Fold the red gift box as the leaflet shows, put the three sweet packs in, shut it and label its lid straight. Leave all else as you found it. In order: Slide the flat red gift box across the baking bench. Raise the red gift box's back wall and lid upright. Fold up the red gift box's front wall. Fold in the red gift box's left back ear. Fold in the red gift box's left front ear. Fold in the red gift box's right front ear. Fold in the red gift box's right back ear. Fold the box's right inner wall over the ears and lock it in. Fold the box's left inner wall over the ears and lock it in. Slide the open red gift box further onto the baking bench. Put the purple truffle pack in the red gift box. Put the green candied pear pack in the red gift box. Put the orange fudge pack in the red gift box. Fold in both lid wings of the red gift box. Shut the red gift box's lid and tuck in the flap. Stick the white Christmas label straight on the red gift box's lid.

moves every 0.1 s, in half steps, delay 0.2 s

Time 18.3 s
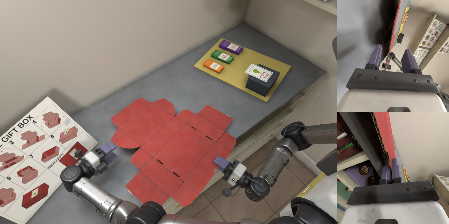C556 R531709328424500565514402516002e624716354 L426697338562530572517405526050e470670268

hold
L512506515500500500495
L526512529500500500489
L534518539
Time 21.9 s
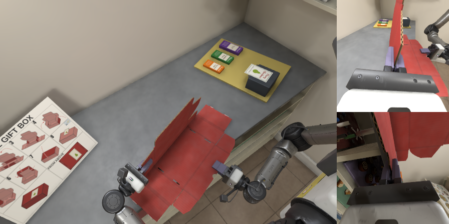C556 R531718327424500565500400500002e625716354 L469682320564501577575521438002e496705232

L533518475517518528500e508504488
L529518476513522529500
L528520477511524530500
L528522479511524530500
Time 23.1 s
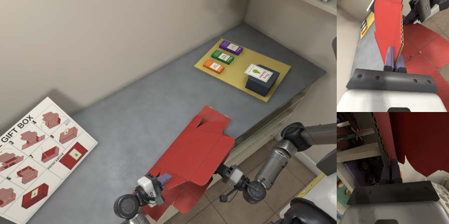C556 R531718327424499565500400500002e625716354 L486694307576531558518575436003e502707223

hold
hold
hold
hold
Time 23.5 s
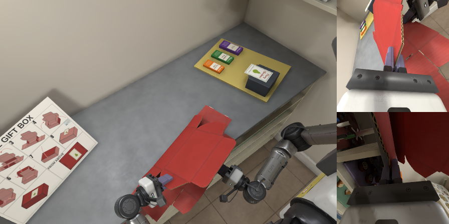C556 R531718327424499565500400500002e625716354 L486695307576531557516576437003e501706221

hold
hold
hold
L503510497492504497500
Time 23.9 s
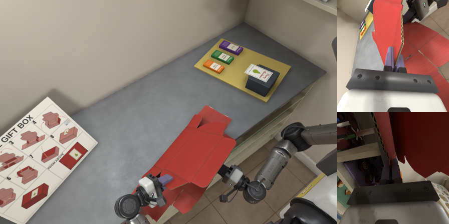C556 R531718327424499565500400500002e625716354 L486695307576532557516575436003e501706221

hold
hold
hold
hold
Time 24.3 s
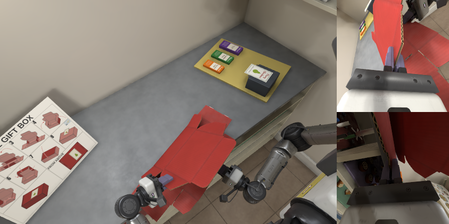C556 R531718327424499565500400500002e625716354 L486695307576532557516575436003e501706221

hold
hold
hold
hold
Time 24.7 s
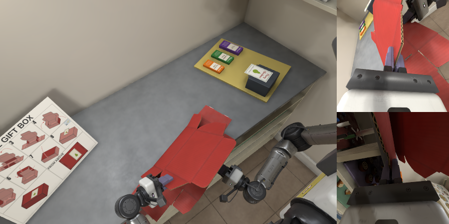C556 R531718327424499565500400500002e625716354 L486695307576532557516575436003e501706221

hold
hold
hold
hold
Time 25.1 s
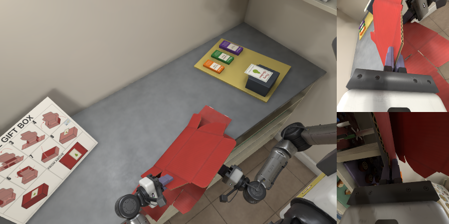C556 R531718327424499565500400500002e625716354 L486695307576532556516575436003e501706221

L494496502492498484500
R499500503497502497500 L486484509489492472500
R499496503489502487500 L481478512489488466500
R499490503481502477500e496498500 L480476514491486465500
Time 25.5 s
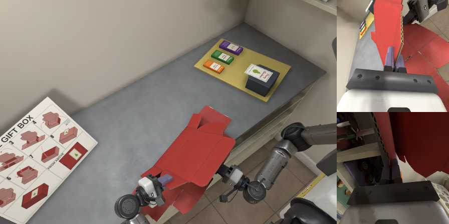C556 R531718327424500565500400500002e625716354 L486694307577528557522573435003e501706222

R499488503476502471500e491496499 L480478514491484465500
R497488503473502469500 L479478517492484467500
R497488503473502468500 L477478517490482467500
R495488504473502468500 L477478517490482467500
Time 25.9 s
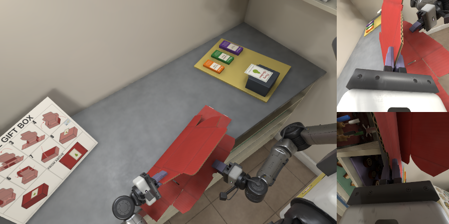C556 R530716327425520563484402513003e624716354 L482690310576514564544562435002e501707224

R495488504473502468500 L475480518491480469500
R496488506473502468500 L475482520489480470500
R494490507473502468500 L475484520489478470500
R492490507473504468500 L475486520487478471500
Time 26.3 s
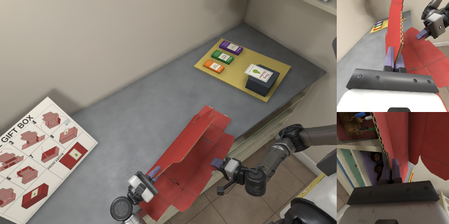C556 R529713328434550556461413532003e620715352 L476685314567502574566543439002e502707226

R492492507473504468500 L474488521488478473500
R492492507473502469500 L472488523486480473500
R492494507473502469500 L471490524482484475500
R492494507473502468500 L469492525480492475500
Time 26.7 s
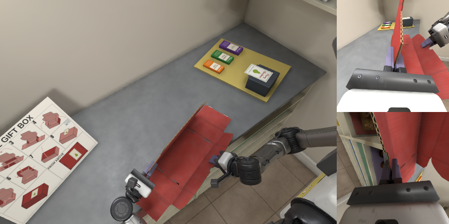C556 R528710329447572545444431546003e613714348 L471682319556497583581524447002e502708226

R490496508473502468500 L468494527478500476500
R490498508473502469500e457478499 L468496527478506476500
R492500507476502471500e455450556 L469500525479510478500
R492502507477502474500e458438576 L472502523481510479500
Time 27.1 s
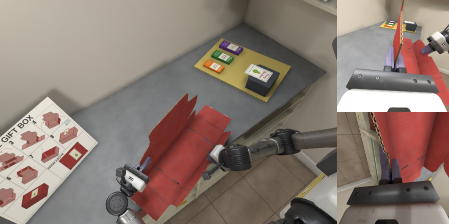C556 R526708330463587532433451555003e607712346 L465681323554499584584504446002e497705228

R493502509477502474500e465438567 L479502519485506484512
R492502507476502471500e466444547 L488502509490502491500
R493504509473502468500e469450535 L496500501495500498526
R493504509473502468500e469456527 L501500497
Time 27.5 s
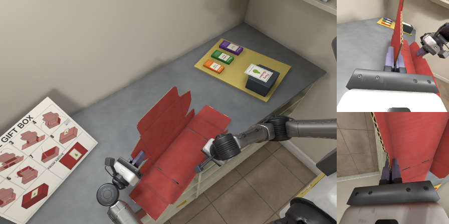C556 R524707332479596518426473561003e599701357 L460681328559500581580487442002e490700234

R492506507477502472500e477466517 L493500488
R497506503485502484500e488482509 L472502461499500498500
L456502440496500495472
L457506442490500491500e482472470
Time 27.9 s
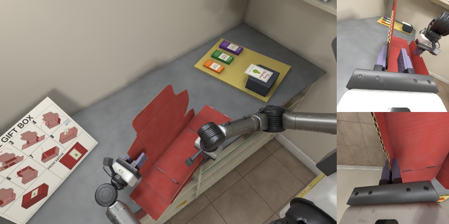C556 R522707334499600502423498563003e593691363 L459681327559501581580486442028e489700234

L469508463484500487500
L481514484478500481500
L490516497473500478500
L494518502469500475500
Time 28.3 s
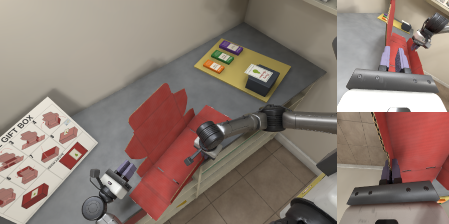C556 R522707334500600501423499564003e592690364 L451682317559503581579475444013e486695229

L496518501467498476500
L496520501467498476500
L494520502467496476500
L493520503470496477500
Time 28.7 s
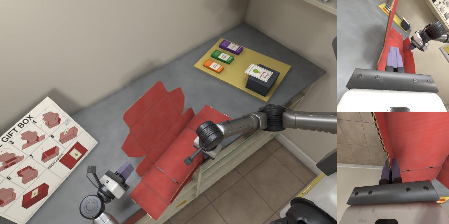C556 R522707334500600501423499564003e592690364 L449686317560512579572447454000e483690227

L494520502470494477500
L494520502468494478500
L494522502468494478500
L492522501468494478500e485478499
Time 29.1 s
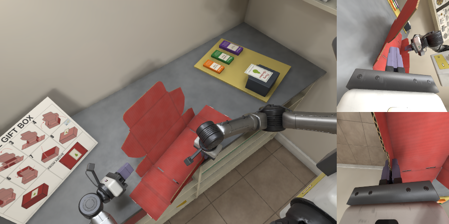C556 R522707334500600501423499564003e592690364 L448690318559519578564430469000e481688227

L493524503466492479500
L492524501467492480500
L493526503468492482500
L493528503468490482500
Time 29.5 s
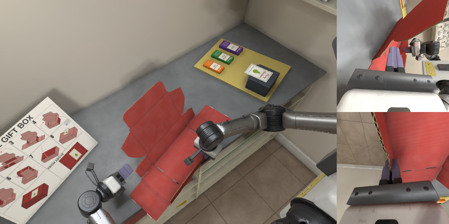C556 R522707334500600501423499564003e592690364 L446695318559529575552415493000e478683227

L491530504466488483500
L490532502466488483500
L488534502465488486500
L486538503465488487500
